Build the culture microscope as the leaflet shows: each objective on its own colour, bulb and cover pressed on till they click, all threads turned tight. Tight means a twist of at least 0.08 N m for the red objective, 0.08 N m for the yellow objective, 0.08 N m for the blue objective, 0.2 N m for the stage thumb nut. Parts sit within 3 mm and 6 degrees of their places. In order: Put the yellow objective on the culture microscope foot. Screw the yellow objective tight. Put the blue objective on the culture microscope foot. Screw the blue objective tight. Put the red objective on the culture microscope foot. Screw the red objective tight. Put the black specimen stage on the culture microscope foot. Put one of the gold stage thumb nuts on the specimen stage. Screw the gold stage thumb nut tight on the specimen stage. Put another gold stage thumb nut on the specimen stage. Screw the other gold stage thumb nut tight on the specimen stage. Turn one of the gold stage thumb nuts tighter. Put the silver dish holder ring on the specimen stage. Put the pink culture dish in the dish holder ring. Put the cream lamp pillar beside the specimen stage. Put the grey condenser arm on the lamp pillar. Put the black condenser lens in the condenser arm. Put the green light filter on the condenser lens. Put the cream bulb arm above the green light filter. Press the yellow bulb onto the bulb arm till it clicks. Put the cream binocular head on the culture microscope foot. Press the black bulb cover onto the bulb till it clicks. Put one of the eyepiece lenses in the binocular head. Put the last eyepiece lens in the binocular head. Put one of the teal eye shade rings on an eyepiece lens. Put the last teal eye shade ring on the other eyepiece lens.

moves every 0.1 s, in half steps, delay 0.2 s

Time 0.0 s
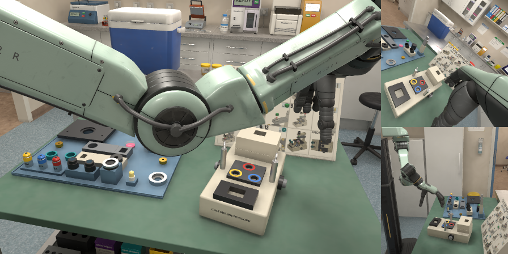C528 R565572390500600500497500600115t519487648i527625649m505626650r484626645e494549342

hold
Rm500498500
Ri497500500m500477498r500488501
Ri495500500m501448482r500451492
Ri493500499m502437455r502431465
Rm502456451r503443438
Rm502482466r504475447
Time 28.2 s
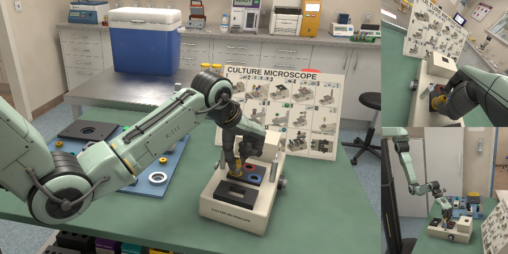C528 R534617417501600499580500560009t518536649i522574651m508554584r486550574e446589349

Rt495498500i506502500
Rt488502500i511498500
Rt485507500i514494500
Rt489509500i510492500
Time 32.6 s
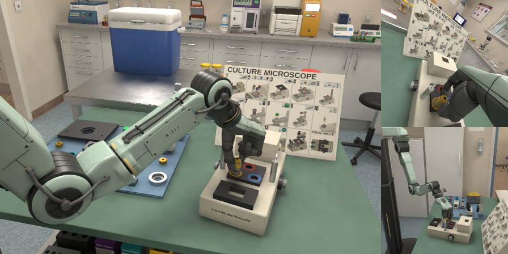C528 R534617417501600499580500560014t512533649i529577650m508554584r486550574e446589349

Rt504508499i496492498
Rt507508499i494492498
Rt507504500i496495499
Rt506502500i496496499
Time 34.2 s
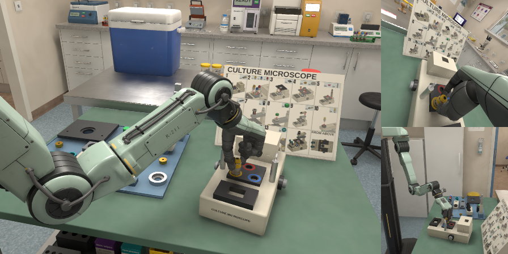C528 R534617417501600499580500560012t519534649i521575650m508554584r486550574e446589349

Rt485506500i514494500
Rt487508500i512492500
Rt495508499i505492499
Rt502509499i498492498
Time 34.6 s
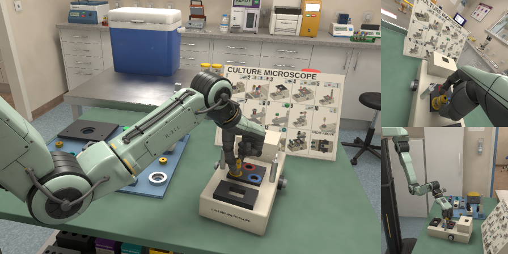C528 R534617417501600499580500560011t508534649i532575651m508554584r486550574e446589349

Rt507509499i495492498
Rt507505500i495494499
Rt506502500i496495499
Rt507502500i496496498
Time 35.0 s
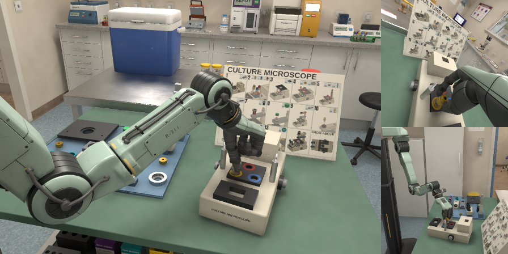C528 R534617417501600499580500560000t505544648i536567650m508554584r486550574e446589349

Rt508502500i495496498
Rt509502499i494497498
Rt510503499i494496498
Rt511504498i494495497
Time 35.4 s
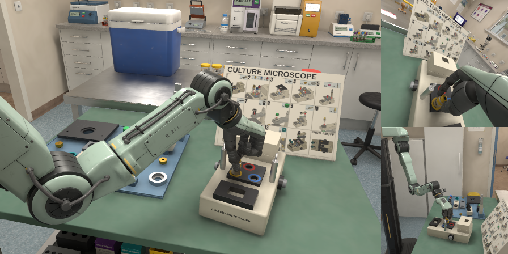C528 R534617417501600500580500560001t508541649i533569650m508554584r486550574e446589349

Rt510505498i494494497
Rt509506498i495493498
Rt504499500i496500500
Rt502497500i499503500
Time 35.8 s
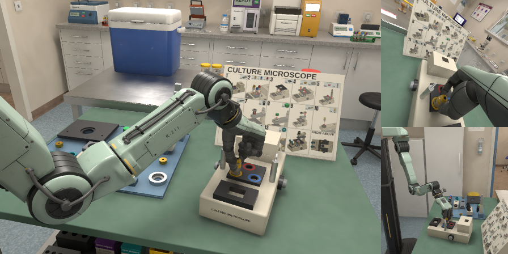C528 R534617417501600499580500560008t515536649i525573650m508554584r486550574e446589349

Rt501496500i500504500
Rt498497500i503503500
Rt492500500i509500500
Rt486504500i513496500
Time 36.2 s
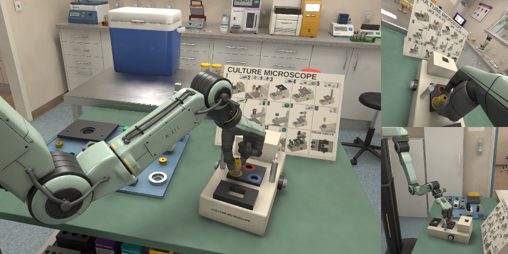C528 R534617417501600499580500560013t519533649i521576650m508554584r486550574e446589349

Rt486508500i513492500
Rt492509500i508492500
Rt500509500i501492499
Rt505509499i495492498
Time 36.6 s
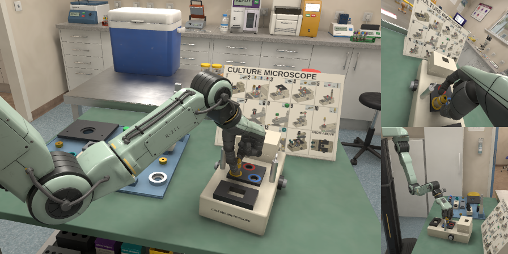C528 R534617417501600499580500560009t505535649i535574651m508554584r486550574e446589349

Rt507508499i495492498
Rt506503500i496495499
Rt506502500i496496498
Rt507501500i495497498
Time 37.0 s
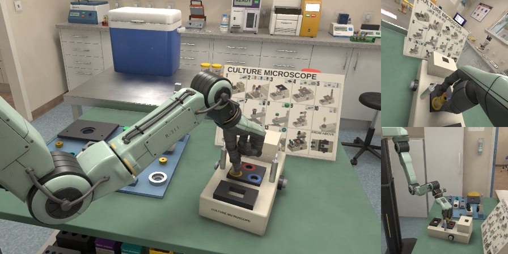C528 R534617417501600499580500560000t506545649i535567650m508554584r486551574e446589349

Rt508501499i494497498
Rt509502499i494496498
Rt510503498i494495497
Rt510504498i494495497
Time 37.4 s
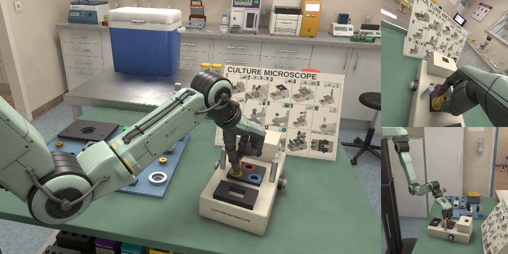C528 R534617417501600499580500560002t509541649i531570651m508554584r486550574e446589349

Rt509506498i495494498
Rt508507498i497493498
Rt503498500i498501500
Rt501495500i499504500
